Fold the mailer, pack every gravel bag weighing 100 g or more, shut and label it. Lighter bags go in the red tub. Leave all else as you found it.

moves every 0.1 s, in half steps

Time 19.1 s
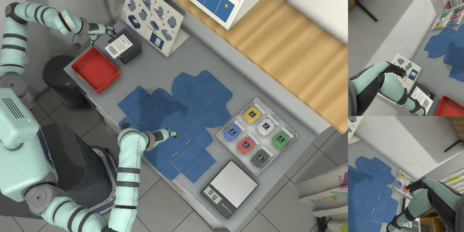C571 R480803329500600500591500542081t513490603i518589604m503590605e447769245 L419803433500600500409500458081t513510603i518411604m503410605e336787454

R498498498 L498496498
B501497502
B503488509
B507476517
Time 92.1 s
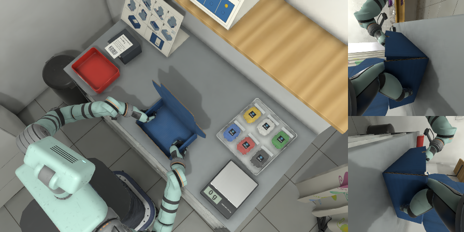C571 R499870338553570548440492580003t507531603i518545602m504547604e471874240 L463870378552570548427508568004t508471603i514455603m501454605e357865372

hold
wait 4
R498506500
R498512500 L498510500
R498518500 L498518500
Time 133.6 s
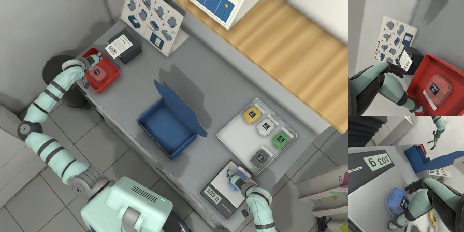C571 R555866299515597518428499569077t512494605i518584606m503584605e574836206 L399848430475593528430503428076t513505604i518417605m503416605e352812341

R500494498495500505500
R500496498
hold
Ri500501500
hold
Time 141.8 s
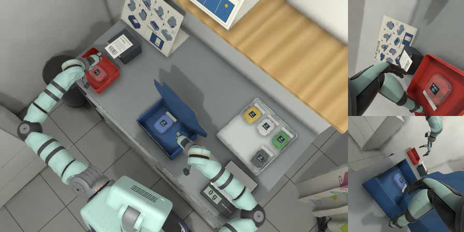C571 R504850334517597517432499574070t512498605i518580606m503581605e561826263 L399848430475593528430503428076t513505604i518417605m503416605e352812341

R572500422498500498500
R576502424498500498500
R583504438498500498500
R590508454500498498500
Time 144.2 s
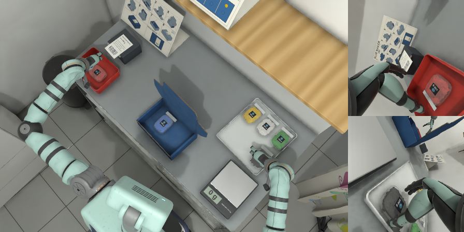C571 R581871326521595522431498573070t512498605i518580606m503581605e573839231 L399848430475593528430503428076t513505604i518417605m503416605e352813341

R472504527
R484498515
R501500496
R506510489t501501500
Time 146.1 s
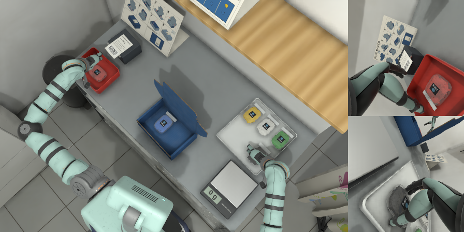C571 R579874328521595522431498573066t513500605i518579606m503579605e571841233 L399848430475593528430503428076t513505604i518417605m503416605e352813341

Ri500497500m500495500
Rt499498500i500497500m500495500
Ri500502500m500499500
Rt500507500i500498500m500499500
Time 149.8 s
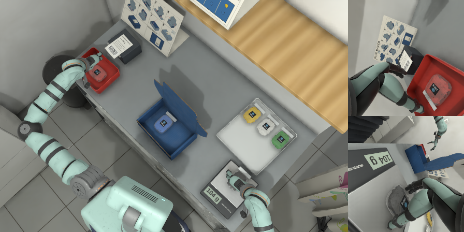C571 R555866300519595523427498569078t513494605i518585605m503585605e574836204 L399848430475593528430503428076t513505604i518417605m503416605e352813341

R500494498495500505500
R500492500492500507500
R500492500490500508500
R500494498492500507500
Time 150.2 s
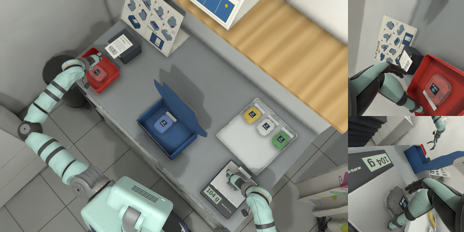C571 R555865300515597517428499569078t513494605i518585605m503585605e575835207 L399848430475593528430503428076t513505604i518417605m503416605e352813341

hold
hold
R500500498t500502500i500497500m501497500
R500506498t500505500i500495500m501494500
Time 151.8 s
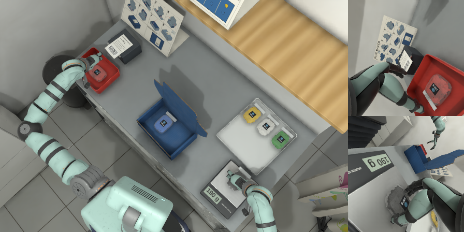C571 R555866300514598516428499569059t512503605i517575605m504574605e575835207 L399848430475593528430503428076t513505604i518417605m503416605e352813341

R500500498
hold
hold
R498456500
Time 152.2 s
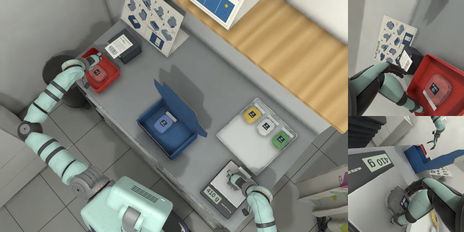C571 R555866300514598516428499569058t512503605i517575605m504574605e575835207 L399848430475593528430503428076t513505604i518417605m503416605e352813341

R491414504
R461418518500502498500
R432442532500504498500
R415470543500504498500e500498576
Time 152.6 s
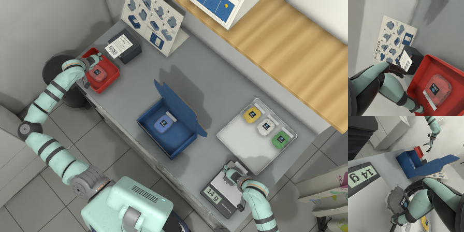C571 R549852303515598516428500570058t513503605i517575606m504574606e577826215 L399848430474592528430503428076t513505604i518417605m503416605e352813341

R408488548502504498500
R407496550502504498500
R407498550502504498500
R409496552502504500500
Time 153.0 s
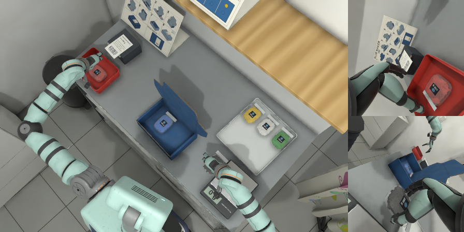C571 R527850316518597515431501572058t513503605i517575606m504574606e575826235 L399848430474593528430502428076t513505604i518417605m503416605e352812341

R412496557
R417496562502502500500
R420496567e449506593
R423498571502500502500
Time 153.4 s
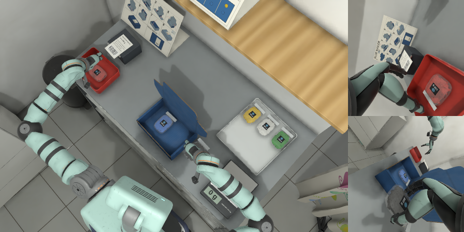C571 R508850330518597515432501574058t513503605i517575606m504574606e566825257 L399848430474593528430502428076t513505604i518417605m503416605e352812341

R427498574501500504500
R431496575
R433502572502500502500
R449524555
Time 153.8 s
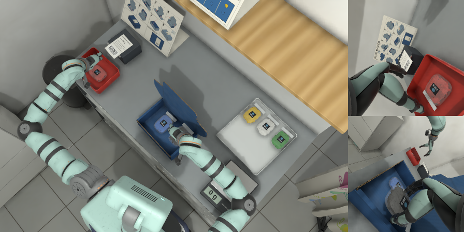C571 R494850345516598514433500574058t513503605i517575606m504574606e552824274 L399848430474593528430503428076t513505604i518417605m503416605e352812341

R470550532
R487564512503500503500
R498570502
R502572498
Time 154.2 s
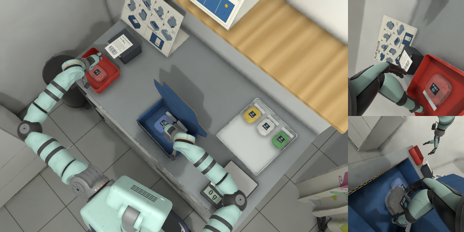C571 R488864352515598515433499574058t513503605i517575606m504574606e547833275 L399848430475593528430503428076t513505604i518417605m503416605e352812341

R501566496
R501538496
R501510496
hold
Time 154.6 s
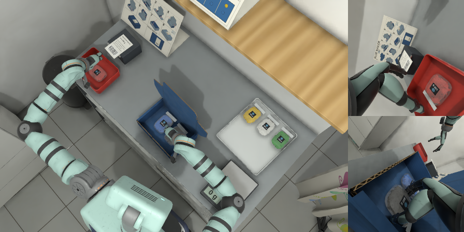C571 R488873352515598515432499574058t512503605i517575606m504574606e546839274 L399848430475593528430503428076t513505604i518417605m503416605e352812341

hold
Rt502516500i500490500m500494500
Rt501505500i500497500m500498500
Rt500499500i500501500m500501500
Rt500499500i500501500m500501500
Rt500498500i500502500m500502500
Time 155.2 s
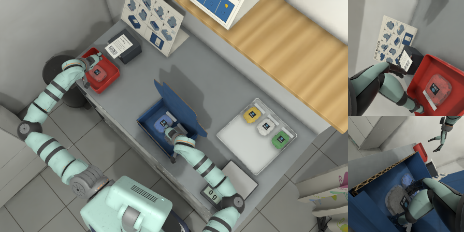C571 R488874352515598515432499574062t512501605i517577605m503575606e546839274 L399848430475593528430503428076t513505604i518417605m503416605e352812341

R500498498t500498500i500502500m500502500
Rt500495500i500505500m500507500
Rt500496500i500506500
Ri500506500
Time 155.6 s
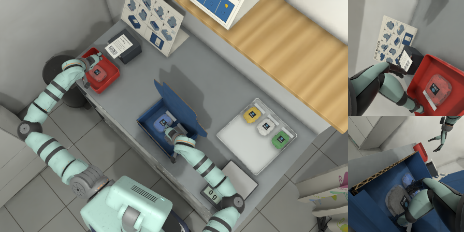C571 R488874352515598515432499574071t512497605i517581606m503581606e546839274 L399848430475593528430503428076t513505604i518417605m503416605e352812341

Ri500502500
hold
Ri500499500
R500490498i500499500
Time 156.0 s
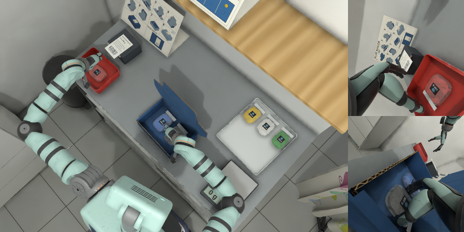C571 R488874352515598515432499574074t512496604i517583606m503582606e546839274 L399848430475593528430503428076t513505604i518417605m503416605e352812341

R500452498
R501412496
R504396493
R510402484
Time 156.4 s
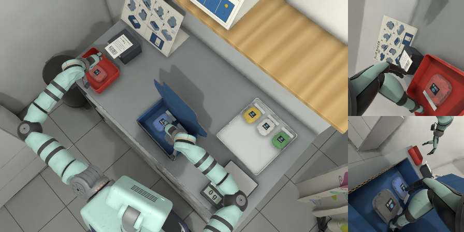C571 R489858352515598515432499574073t512496604i517582606m503583606e548830276 L399848430475593528430503428076t513505604i518417605m503416605e352812341

R534434458500500498500
R557470435e556494451
R570490421500500498500e563508436
R573496420501500496500e563508428
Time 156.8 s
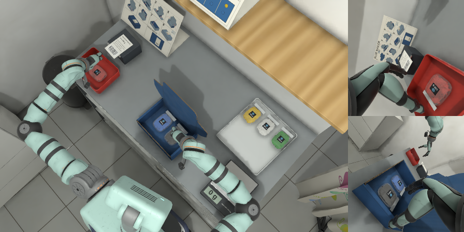C571 R499849339516597517433499574074t512496604i517582606m503583606e559826266 L399848430475593528430503428076t513505604i518417605m503416605e352812341

R570498421e558506422
R572500423499500496500e551504415
R579504435501500494500
R590506454503500495500
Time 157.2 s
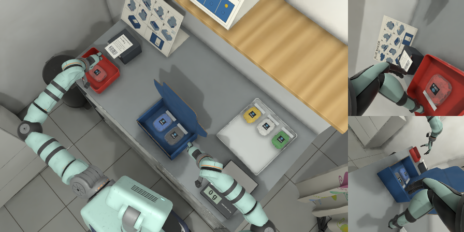C571 R516850324519596519432499574074t512496604i517582606m503583606e571827247 L399848430475593528430503428076t513505604i518417605m503416605e352812341

R595510488506502493500
R596512519508502491500
R592512538508502490500
R588512548508502490500
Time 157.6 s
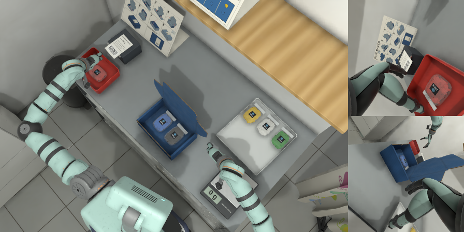C571 R537852327525594523433499574074t512496604i517582606m503583606e574830237 L399848430475593528430503428076t513505604i518417605m503416605e352812341

R585514551510502490500
R585514551513502488500
R586514549513502488500
R587512552510504490500
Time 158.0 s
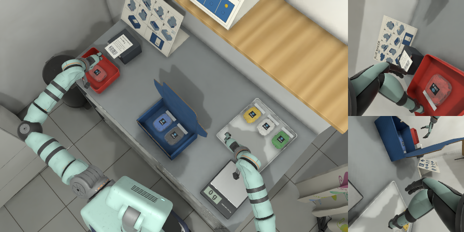C571 R556856338531590530434498575074t512496604i517582606m503583606e572834240 L399848430475593528430503428076t513505604i518417605m503416605e352812341

R587512552510504490500
R585514553513502488500
R585514553513502488500
R585512551513502488500
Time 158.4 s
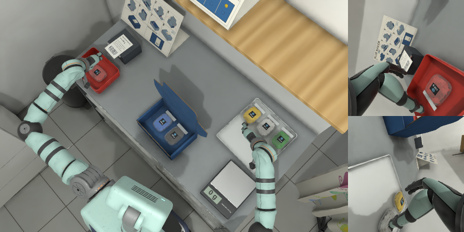C571 R576859351538585536435497576074t512496604i517582606m503583606e568835248 L399848430475593528430503428076t513505604i518417605m503416605e352812341

R585512551513502488500
R580512548510504490500
R547508529508504493500
R513500507503502495500
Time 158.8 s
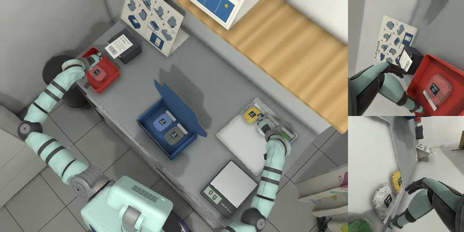C571 R592862361543581541435495576074t512496604i517582606m503583606e562833259 L399848430475593528430502428076t513505604i518417605m503416605e352812341

R500496498
hold
hold
hold
hold
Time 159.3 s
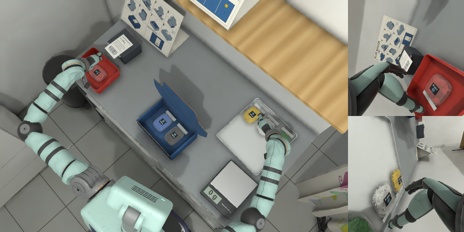C571 R592862361544580541436496576074t512496604i517582606m503583606e562833259 L399848430475593528430503428076t513505604i518417605m503416605e352812340

hold
R497496495
hold
R499496496
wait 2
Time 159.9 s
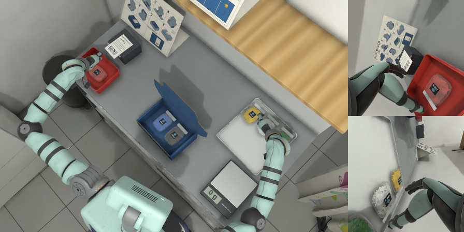C571 R592862361544580541436496576074t512496604i517582606m503583606e562833259 L399848430475593528430503428076t513505604i518417605m503416605e352812340

R499520496
R499546494
R499556494500498502500
R497550493
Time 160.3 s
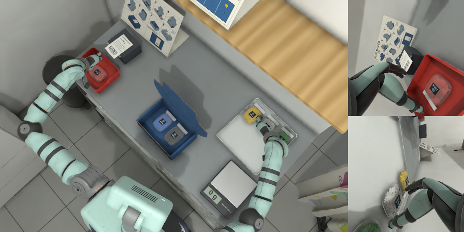C571 R592871360543580541435496576074t512496604i517582606m503583606e561837259 L399848430475593528430503428076t513505604i518417605m503416605e352812341

R497528493
hold
hold
hold
hold
